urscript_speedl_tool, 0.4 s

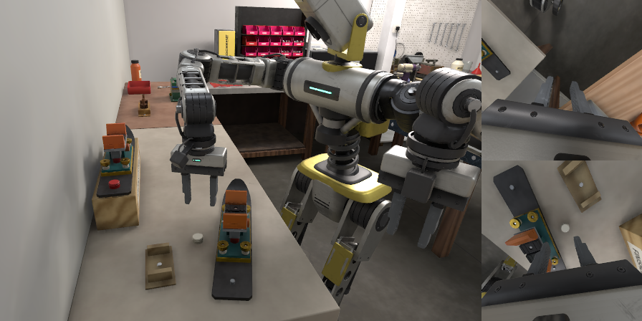R -77 391 628, 0 100 0, -99 0 12, 46. L 265 298 402, 0 100 1, 75 0 -66, 34. Base. Camera 514, 1 42 91, 100 -3 0

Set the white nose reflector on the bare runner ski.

speedl(in_tool([-0.004, 0.019, 0.162, -0.01, -0.01, 0.03]), a=5) # right
rq_move(147) # right
speedl(in_tool([0.000, 0.000, 0.000, 0.00, 0.00, 0.00]), a=5) # left
rq_move(176) # left
set_base([0.000, 0.000, 0.000])
